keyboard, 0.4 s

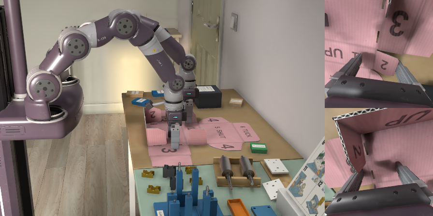R 44 631 1383, 0 100 0, -9 0 100, 93. L 104 616 1588, 0 100 -5, -8 5 100, 92. Base. Camera 646, 0 34 94, 100 -1 0

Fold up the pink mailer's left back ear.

L> d4 r28 s31 x12
